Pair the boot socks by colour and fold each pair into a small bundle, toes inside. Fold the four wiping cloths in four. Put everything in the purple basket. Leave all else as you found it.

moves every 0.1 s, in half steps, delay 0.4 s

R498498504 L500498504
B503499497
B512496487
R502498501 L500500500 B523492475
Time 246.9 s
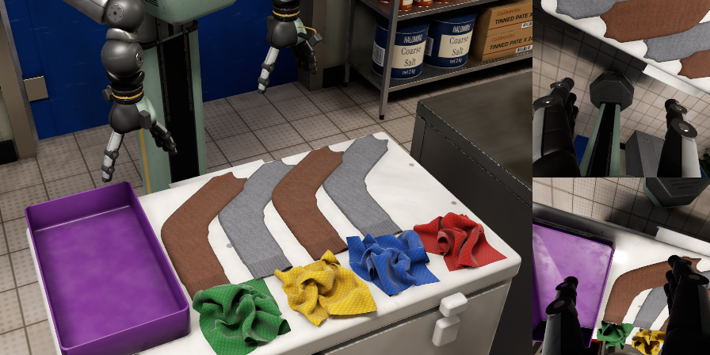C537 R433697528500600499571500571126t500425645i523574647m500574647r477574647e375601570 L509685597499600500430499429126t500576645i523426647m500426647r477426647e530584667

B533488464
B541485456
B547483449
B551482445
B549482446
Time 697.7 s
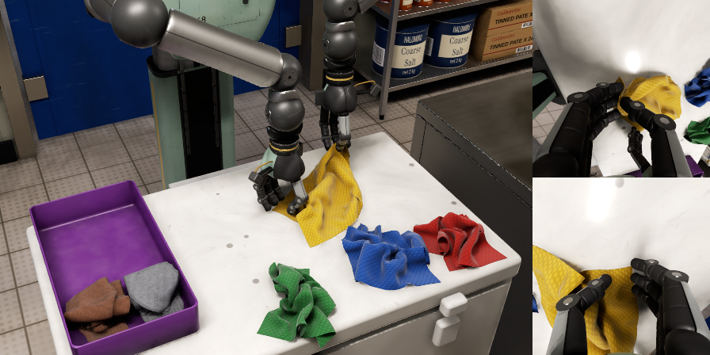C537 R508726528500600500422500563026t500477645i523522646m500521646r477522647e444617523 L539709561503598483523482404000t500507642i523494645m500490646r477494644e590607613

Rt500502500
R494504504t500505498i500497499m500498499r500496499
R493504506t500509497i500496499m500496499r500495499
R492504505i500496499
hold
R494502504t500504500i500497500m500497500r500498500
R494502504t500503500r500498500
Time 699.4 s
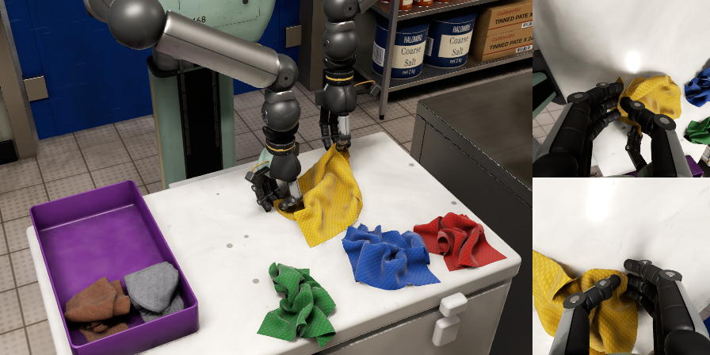C537 R506727530500600500422500563004t500490641i523512645m500512645r477512645e442618522 L539709561503598483523482404000t500507642i523494645m500490646r477494644e590607613

Rm500499500
Rt500502500m500498500r500499500
hold
R497504501i500499501
Rr500499500
Rm500497500
R497500503t500503499i500499500r500498500 L498496499
R496494500 L498492499
R496486500i500499500 L498490499
R496480500i500498500m500496499 L498488499
R493474502498502499500r500499500 L498484499500498500500
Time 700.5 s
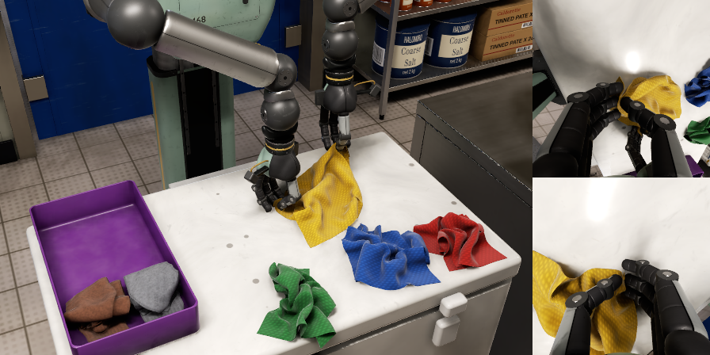C537 R506727530500600500422500563001t500492642i523510645m500511645r477509645e442618522 L539709561503598483523482404000t500507642i523494645m500490646r477494644e590607613

R493470502496506499500 L499482497501496498500
R489466500495510496500t500504499 L497480497501496498500
R487462501495510496500r500499500 L495478496500494500500
R481452499494512498500 L494474493500494500500
R478448502496512499500i500499500m500495499r500498500 L494470493501494498500
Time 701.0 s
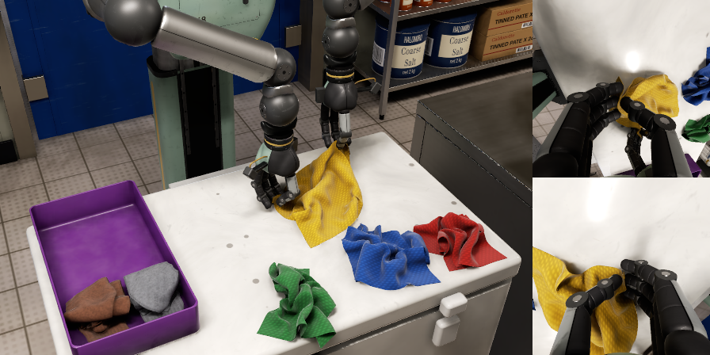C537 R505723530500600500423500564001t500492642i523508645m500511646r477507645e440614522 L539706560503598483524483404000t500507642i523494645m500490646r477494644e589605613

R478444502495512496500 L493466491501494498500
R475444503495512496500t500504499 L493466491501494498500
R473442503494512498500t500505498 L493464491501494498500
R473440503494510498500m500494498r500499499e468460511 L490464492501494498500
R475440503494510498500i500499500 L490462494500494500500e484476498
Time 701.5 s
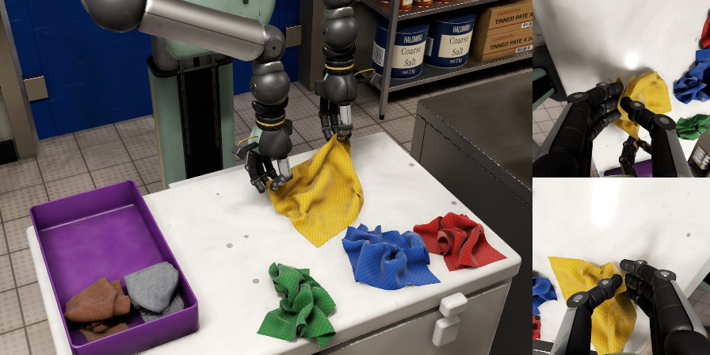C537 R501711530503600495430505571001t500493643i523507645m500511646r477506645e432607522 L539699558505599484529483406000t500507642i523494645m500490646r477494644e587601613

R475444503496512499500 L491462495498494499500e484474502
R477446504497512497500r500499500 L491462495499494497500e480466503
R480448503497510497500e472464517 L491464496501496498500e476460506
R481452504496510499500e478454524 L491462496500496500500e482466508
R483450504496510499500e476460523 L492460499497496501500e488476508
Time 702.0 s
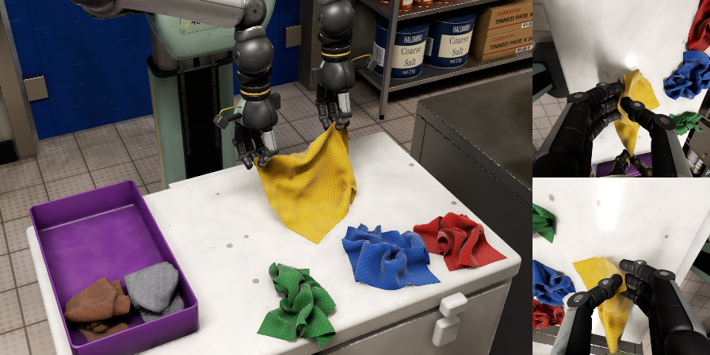C537 R495697530505599490437511577001t500493643i523507645m500511646r477505645e424599524 L537691556506599484533483407000t500507642i523494645m500490646r477494644e584596613

R483452504497508497500e475472516 L491462501498496499500
R483454504497508497500e473478513 L492462499498496499500
R481454504499508497500e476470523 L490458498
R483454504499510497500e478462530 L490456498498496499500e483472515
R485454505496508499500e479468526 L489456500498496499500e476462518
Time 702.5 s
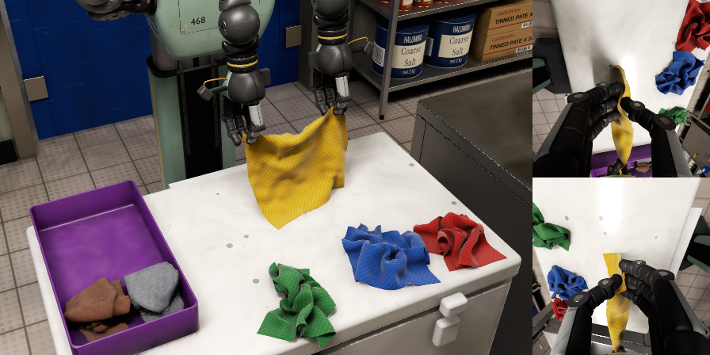C537 R490682531507599486446516583001t500493643i523506645m500511646r477505645e414587530 L535680555508598484537482409000t500507642i523494645m500490646r477494644e579586615

R483456504496508499500e478478519 L489456502498496499500e478468517
R483456504497508497500e476480517 L489456502497496501500e486476514
R486458503499508497500e479476522 L489458502e489482511
R492474503e489484517 L493474502
R497490503500502500500 L497490501
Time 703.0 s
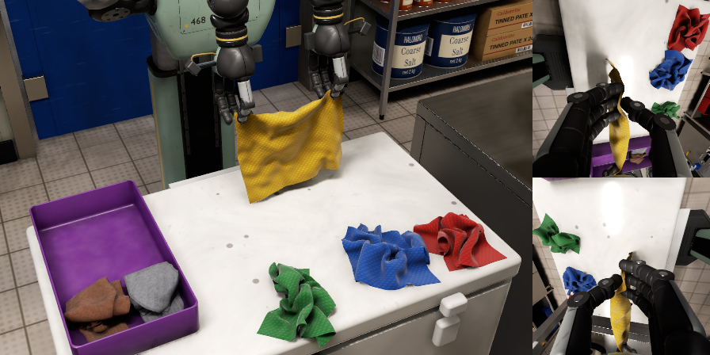C537 R486671531508598483453519586001t500493643i523506645m500511646r477505645e409580535 L533670554509598483540480411000t500507642i523494645m500490646r477494644e575580619

hold
hold
hold
hold
hold
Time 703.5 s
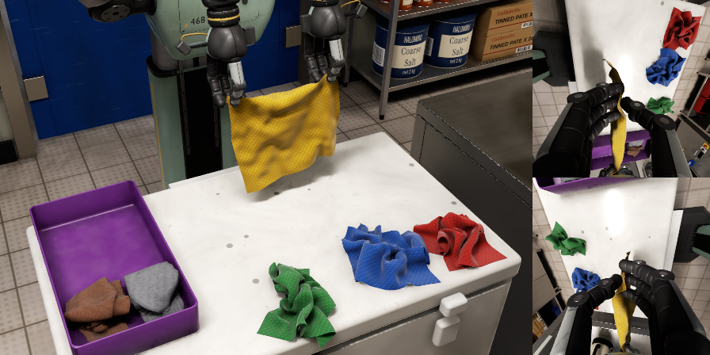C537 R483663532509598481458520588001t500493643i523506645m500511646r477505645e404576540 L530662554509598482542480411000t500507642i523494645m500490646r477494644e572576622

R500500504 L497498503
hold
hold
hold
hold
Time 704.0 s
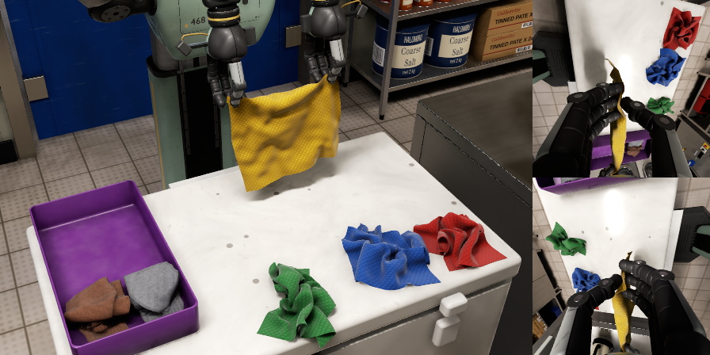C537 R483663532509598482458520588001t500493643i523506645m500511646r477505645e404576540 L531662554509598482542480411000t500507642i523494645m500490646r477494644e572576622

hold
hold
hold
hold
hold
